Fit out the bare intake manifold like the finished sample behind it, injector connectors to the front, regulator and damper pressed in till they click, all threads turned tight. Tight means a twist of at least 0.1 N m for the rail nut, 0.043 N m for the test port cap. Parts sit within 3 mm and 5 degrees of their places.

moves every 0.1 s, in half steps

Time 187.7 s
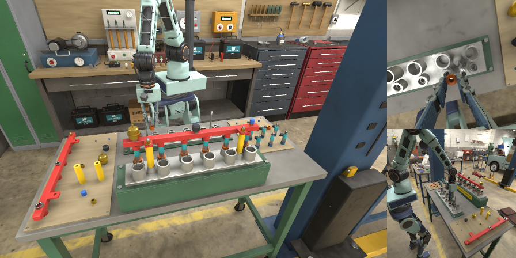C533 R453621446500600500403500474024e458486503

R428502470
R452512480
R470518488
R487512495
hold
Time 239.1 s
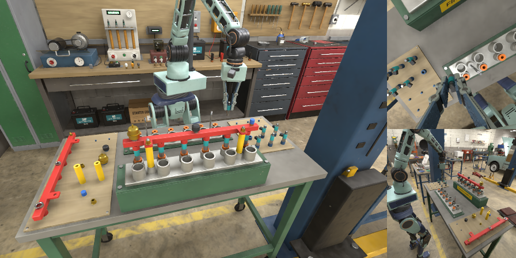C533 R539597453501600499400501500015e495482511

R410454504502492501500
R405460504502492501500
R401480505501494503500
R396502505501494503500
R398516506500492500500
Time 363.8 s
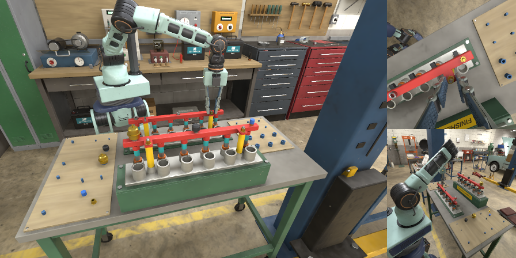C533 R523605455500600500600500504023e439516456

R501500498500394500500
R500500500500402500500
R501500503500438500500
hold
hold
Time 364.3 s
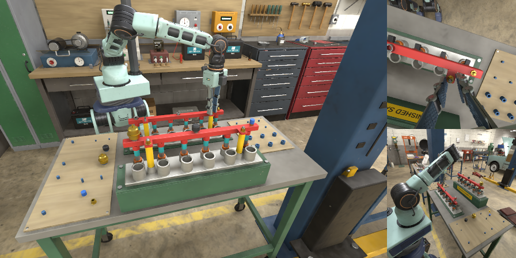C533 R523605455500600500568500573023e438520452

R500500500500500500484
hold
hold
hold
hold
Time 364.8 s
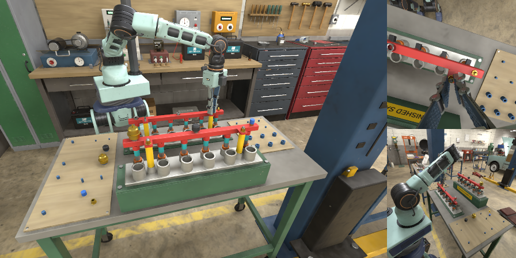C533 R523605454499600500568501573012e438520452

hold
R501500503501508498495
R501500503501546498500e501494503
R501500503500584500500
R503500503500602500500
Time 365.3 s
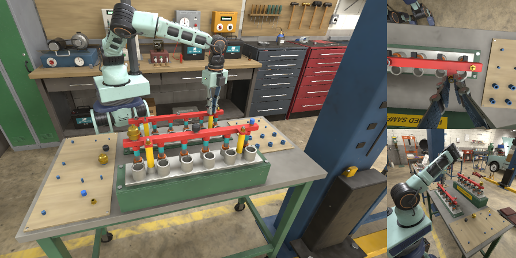C533 R523605454500600500588500548012e438518453

R503500503500608500500
R503500503500606500500e505480519
R503500503498604499500
R503500503498608499500
R503500503500606500500
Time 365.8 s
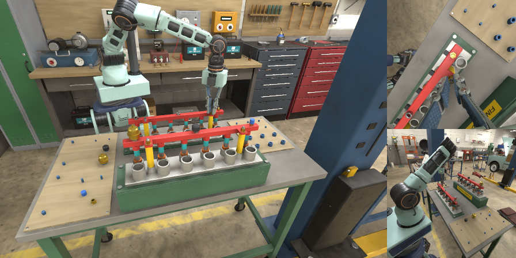C533 R523605454500600500587500451012e440512459

R504500502500606500500e509484521
R504500502498608499500
R504500502498606499500
R504500502498606499500
R504500502498606499500e508486523
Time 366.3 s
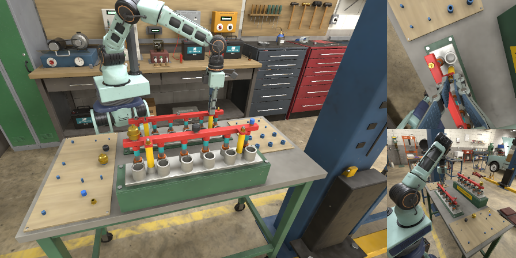C533 R523605455499600500505500400012e442507466

R504500500498606499500
R503500499499608497500
R503500499498610499500
R503500499498606499500
R503500499498604499500
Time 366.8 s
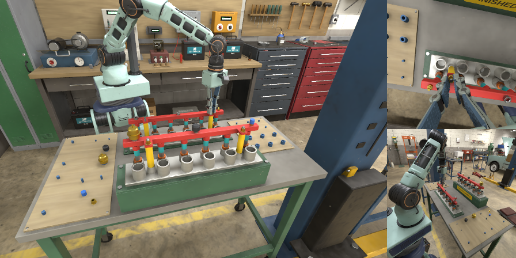C533 R523605455500600501418500443012e445503473

R503500497498604499500
R502500496498608499500e510492523
R502500496497606501500
R502500496497604501500
R502500496496608500500
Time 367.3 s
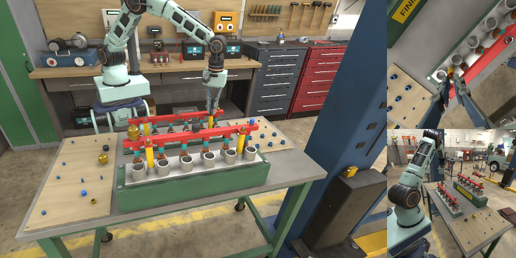C533 R523606455500600501408499539012e448501480

R500500496496606500500
R500500496498606499500e508494523
R499500497498596499500
R499500497497562501500
R499500497497522501500
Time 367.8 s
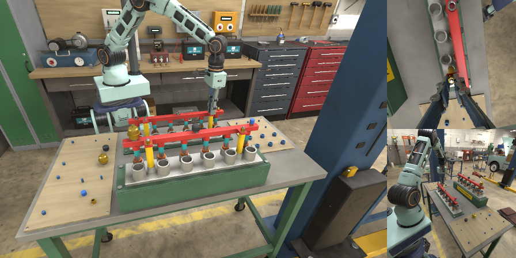C533 R523606455500600501469499595012e450500486

hold
hold
R499500497500456500511
R499500497500410500500
R499500497500394500500
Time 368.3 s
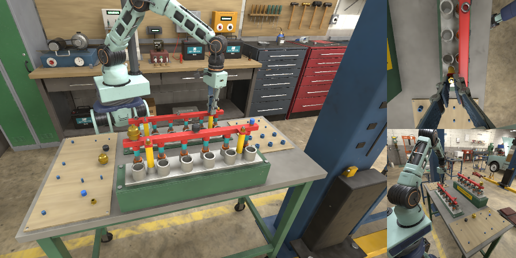C533 R523606455500600500451500587012e450500485

R499500497500390500500e487506469
R499500497502392501500
R500500500502392501500
R501500503502394501500
R499500502502400501500
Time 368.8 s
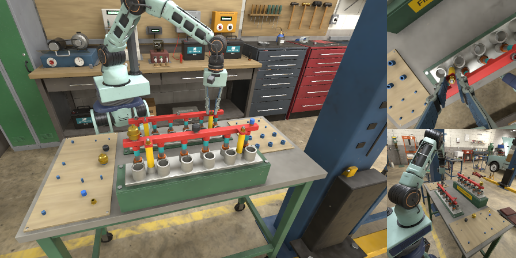C533 R523605455500600500400500494023e446502477

R500500500500424500500
R500500500500450500500
R502500501500462500500
R500500500500466500500e495506485
R500500500500466500500
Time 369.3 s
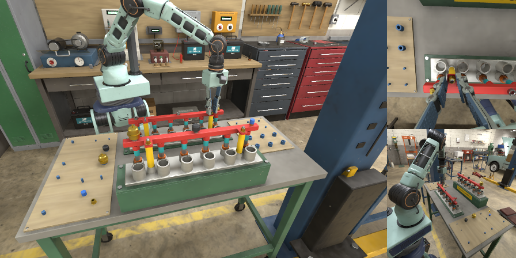C533 R523605455500600500417500445023e445503473

R500502500502460501500
R500502500502436501500
R500500500500410500500
R500500500500398500500
R500500500502394501500
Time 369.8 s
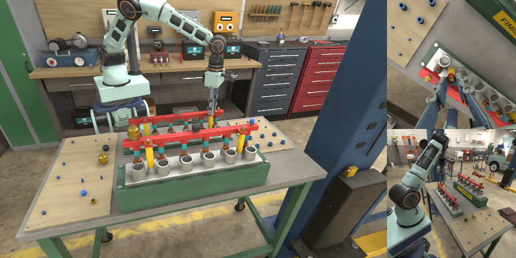C533 R523605455500600500471500404023e443505469

R500500500502394501500e489520469
R502500501500396500500
R500502500500396500500
R502500501502394501500
R499500502502394501500
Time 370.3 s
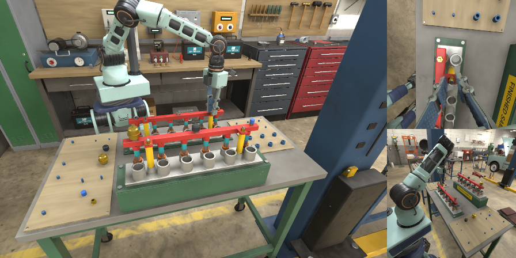C533 R523606455499600500566500425023e441510462

R500500500500396500500e490522472
R500500500500396500500
R500502500500394500500
R500500500500396500500
R501500503502396501500
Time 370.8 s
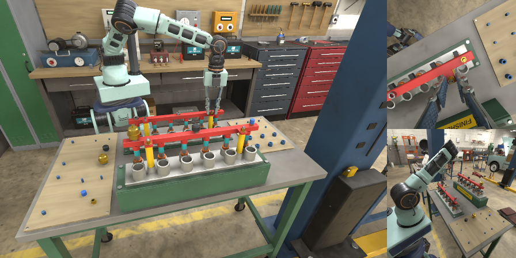C533 R523606454500600499599500515023e439516455

R502500501502396501500e496528479
R500502500500402500500
R498500499500438500500
R500500500500480500500
hold
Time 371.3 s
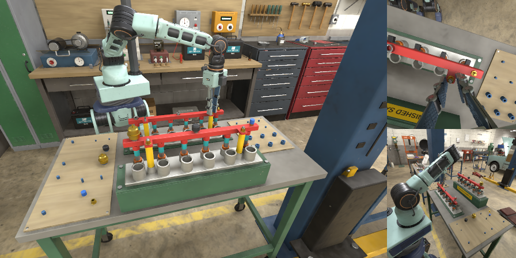C533 R523605455500600500568501573023e438521452

R500500500500500500484
hold
hold
hold
hold
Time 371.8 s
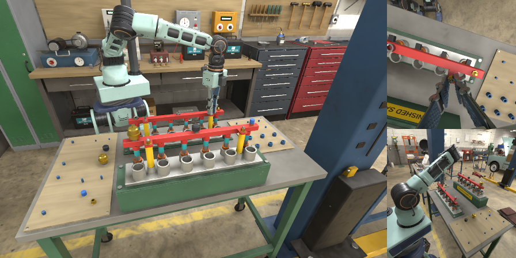C533 R523606454500600499568501573014e438520452

hold
R503500503501508498500
R503500503501546498500
R503500503500584500500e504484512
R503500503500602500500
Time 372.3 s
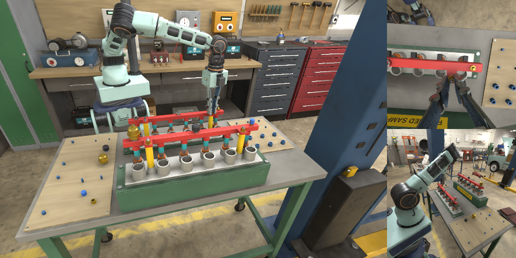C533 R523606454500600500588501547013e439519453

R503500503500606500500
R503500503500608500500
R503500503498608499500e504480521
R503500503498604499500
R504500502500606500500
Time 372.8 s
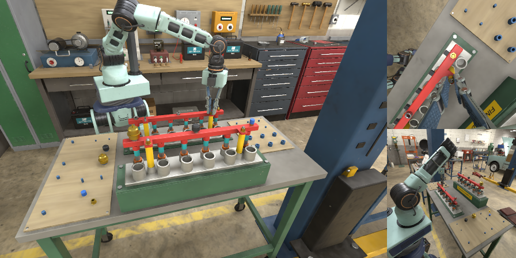C533 R523606454499600500592500461013e440513459

R504500502500608500500
R504500502498608499500
R504500502498606499500e508482523
R504500502498608499500
R502500501498608499500
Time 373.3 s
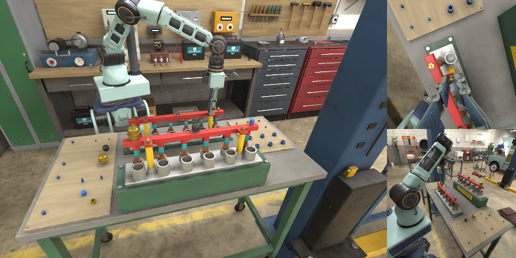C533 R523606454499600500515500401013e442507465

R503500499498600499500
R503500499498576499500
R503500499498552499500
R503500499498538499500
R503500499498534499500
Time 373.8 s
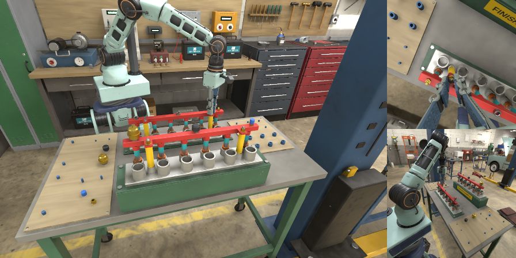C533 R523606455500600501443500418013e444504471

R503500499498534499500
R503500499498540499500e501498507
R503500499498566499500
R503500499498592499500
R503500499497604501500
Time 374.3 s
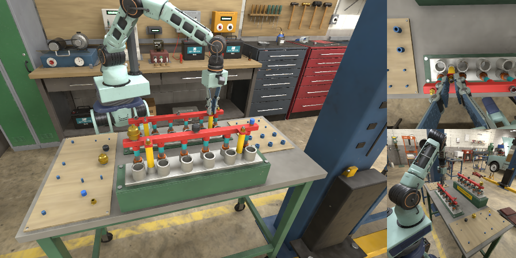C533 R523606455500600501408500460013e445503474

R501500498497600501500
R500500500501468498500
hold
hold
hold
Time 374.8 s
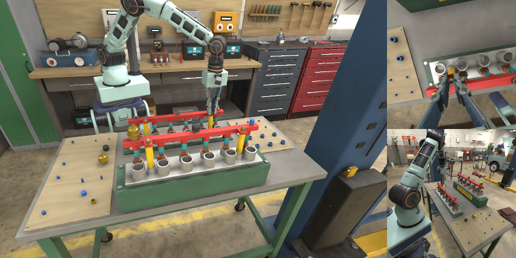C533 R523606455500600500406500466013e445502475

hold
R499500502500516500500
R499500502500528500500
R500500500500520500500
hold
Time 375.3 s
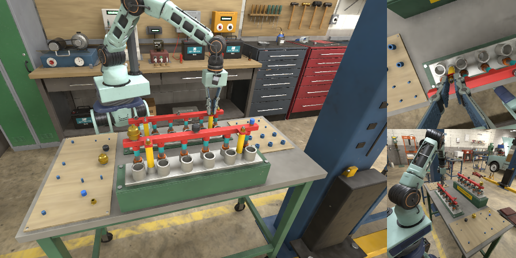C533 R523606455500600500402501479013e446502476

hold
R500500500500516500500
R500500500500528500500
R500500500500522500500
hold
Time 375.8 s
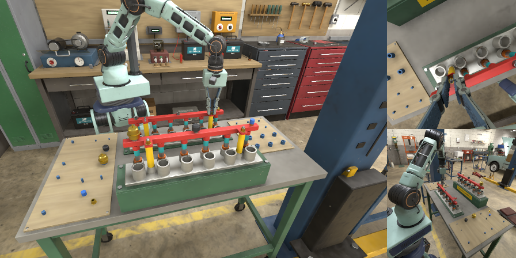C533 R523606455501600501400501493012e446501477

hold
R500500500499514502500
R500500500499528502500
R500500500500522500500
hold
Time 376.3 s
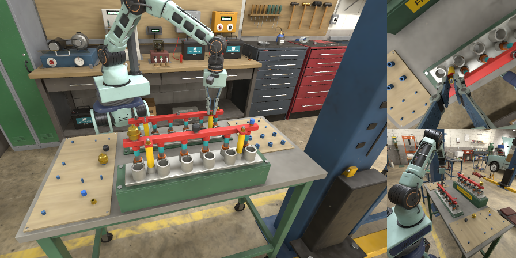C533 R523606455500600501400500507012e447501479

hold
R500500500500516500500e500502496
R500500500500528500500
R500500500500520500500
R500500500500508500500
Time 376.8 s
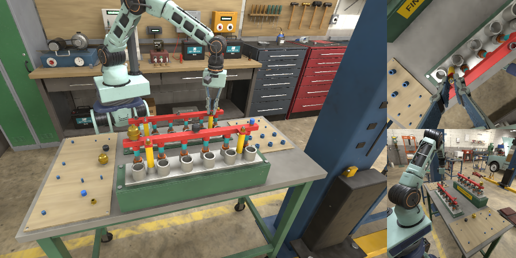C533 R523606455500600501402500520012e447501479

hold
hold
R500500500500516500500
R500500500500528500500
R500500500500522500500
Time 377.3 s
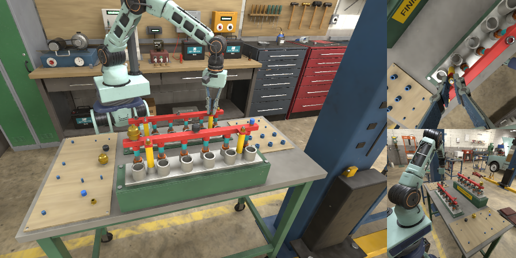C533 R523606455500600501405500531012e447501479

hold
hold
R500500500500516500500
R500500500500528500500
R500500500500522500500
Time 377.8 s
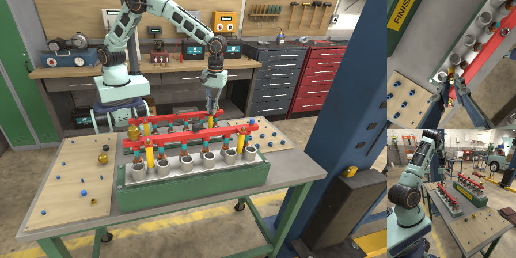C533 R523606455500600501410500544012e448501480

hold
hold
R500500500500500500512
hold
hold
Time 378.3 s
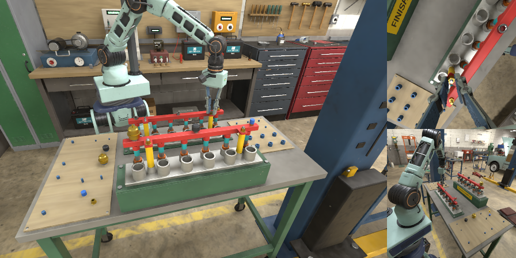C533 R523606455500600501412500547018e448501481

hold
hold
hold
R500480500
R495462496500500500504
R473458480500498500500
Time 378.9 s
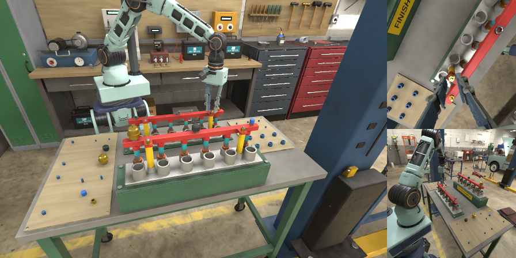C533 R523602454500600501412500547026e446499481

R449470462499496502500
R427486446500494500500
R420502443502494501500
R417510440502494501500
R413512438499492502500
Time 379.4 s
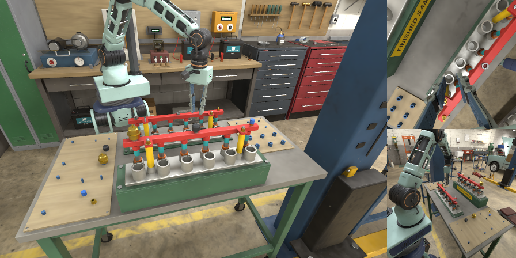C533 R503599441500600501409500542028e434492479

R417510440499492502500e454488481
R415510439500494500500
R415512439500494500500
R415512439499492502500
R415512439501492503500
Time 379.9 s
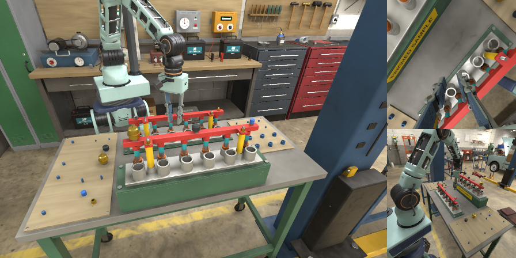C533 R480602425500600500407500536028e422490474

R414512436500494500500
R413512438500494500500
R416510442500494500500
R417512440499494502500
R416514437499492502500e462510471
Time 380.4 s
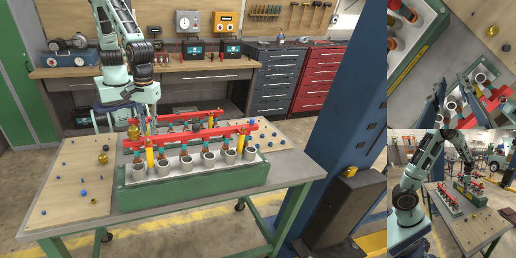C533 R456605408500600501405500530028e412490468

R415514439500492500500
R415512439500494500500
R422510438499494502500
R423512434499494502500
R431514422500494500500
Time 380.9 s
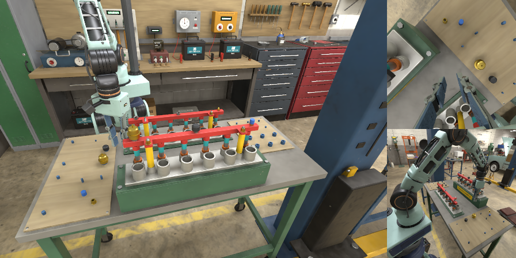C533 R433609391500600501403500523028e403495459

R446514415500492500500
R463520405497492501500
R479530403497494501500
R485544410499494502500
R487558417497492501500
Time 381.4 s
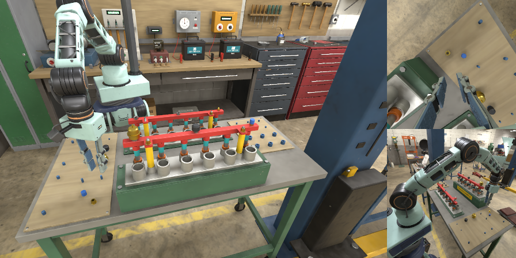C533 R423616366500600502401499517028e401514443

R490562431498494499500
R492558445498496499500
R498548467
R502534486496498500500
R502518496
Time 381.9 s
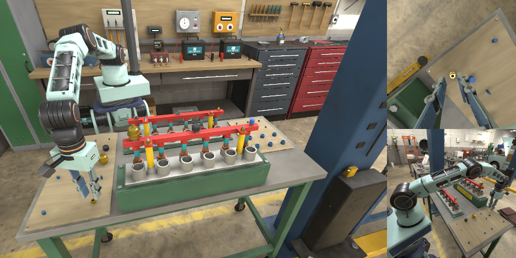C533 R421630353500600501401500513028e402533434

R501506498
hold
hold
R497516503
R494530504500498500500
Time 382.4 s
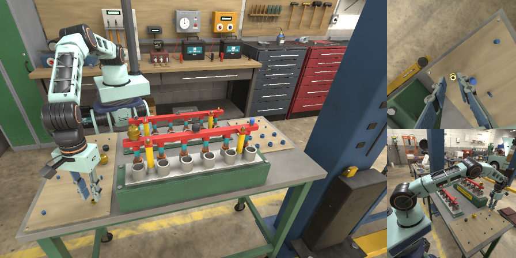C533 R421631353500600500401500513028e402533434

R494530504
R497522501
R499512502
hold
hold
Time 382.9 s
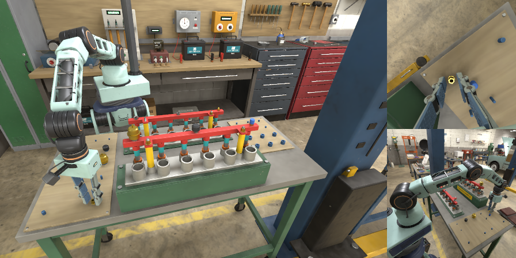C533 R420637354500600500401500512028e402535433

R500500500500500500480
hold
hold
hold
hold
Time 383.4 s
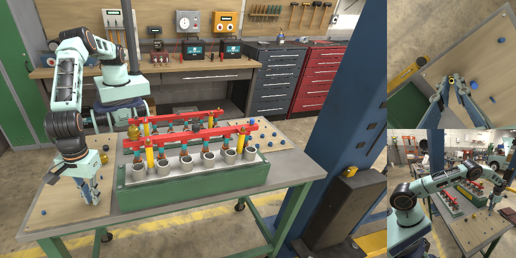C533 R420637354500600500401500512012e402535433

hold
R500498500500500500495
R500498500500500500504
R500500500
hold
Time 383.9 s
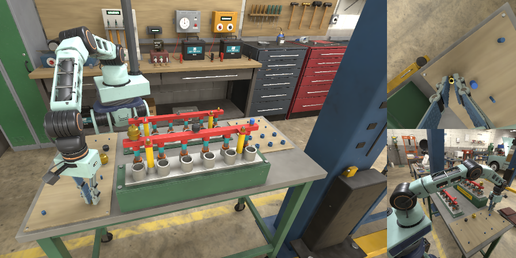C533 R420637354500600500401500512012e402535433

hold
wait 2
R500480500
R501458503
R508440523500496500500e490448520
R517430548500490500500
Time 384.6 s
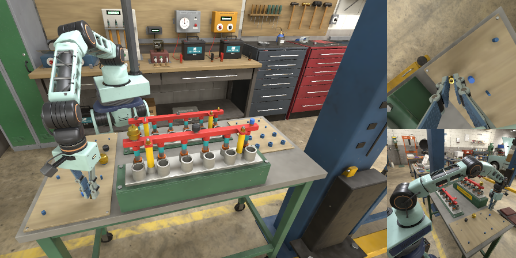C533 R420629356500600500401500511012e401528436

R525422566502488501500
R527426576503488499500
R530440586503488499500
R530450595503488499500
R536460597504488500500
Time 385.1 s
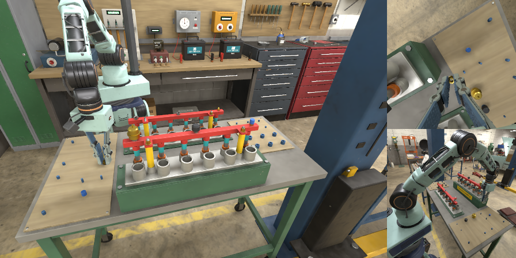C533 R427612375500600499400500500012e400503451

R539468600504486502500
R535474599502486501500
R536472601503488499500
R536472601503488499500
R537472604503488499500e499458565
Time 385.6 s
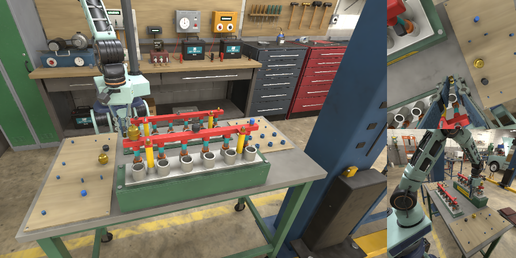C533 R439603405500600499401500486012e402487470

R537472600502488501500e498464562
R535472599502486501500
R533476594503488499500
R530482579504490500500
R521496554
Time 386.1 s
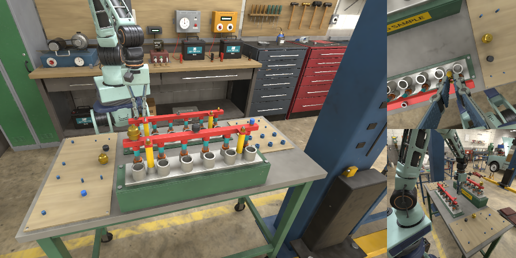C533 R448596431500600499403500475012e402478488

R513510531503498499500
R505510513
R502504505
hold
R500500500
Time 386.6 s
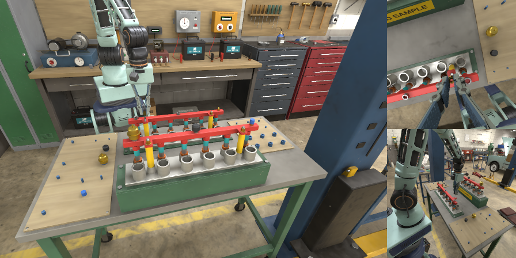C533 R450598435500600501403500474012e402478489

hold
R498504499
R500508500
R500510500
R500510500
R500510500
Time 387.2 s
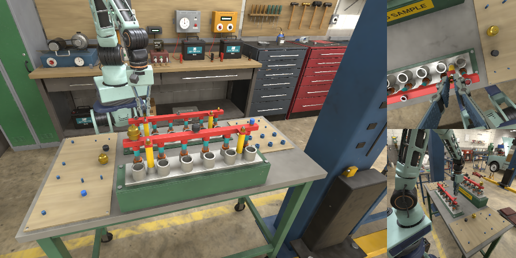C533 R450600435500600501403500474012e403478488

R498510499
R498510499
R500510500
R502510501
R500510500
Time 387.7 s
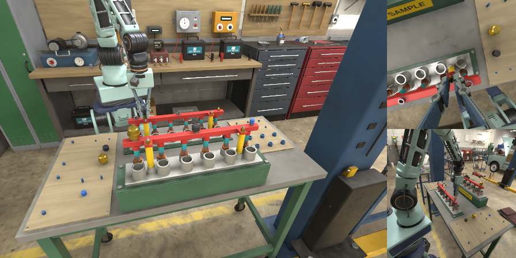C533 R450603435500600501403500475012e403479486

R500508500
R499508502
R499510502
R500510500
R500510500
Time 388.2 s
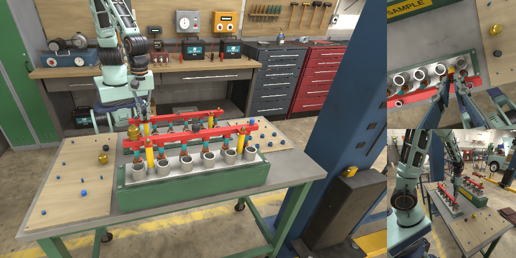C533 R450605435500600500403500475012e404480485

R500500500
hold
hold
hold
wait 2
R500500500499538502500
